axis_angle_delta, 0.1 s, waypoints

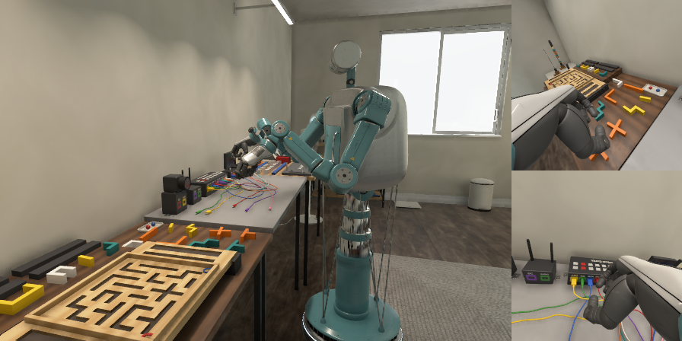R 542 -234 188, 33 27 -91, 64 -77 0, 9, tips 18 30 106, 18 64 108, 6 43 74. L 540 239 190, 32 -28 -91, -65 -76 0, 10, tips 17 -29 106, 17 -65 108, 7 -44 74. Base. Camera 610 1442 436, -10 -98 -18, -100 10 0

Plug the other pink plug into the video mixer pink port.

right position: 0.0 0.0 0.0; rotation: 0.73 -0.30 -0.62 0.4; thumb: 0.0 0.0 0.0; index: 0.0 0.1 0.0; middle: 0.0 0.0 -0.1
left position: -0.1 -0.1 0.0; rotation: -0.38 0.04 0.92 0.4; gripper: 1.0; thumb: 0.0 -0.1 0.0; index: 0.0 0.0 0.0; middle: 0.0 0.0 0.0
base: 1.5 8.6 6.4
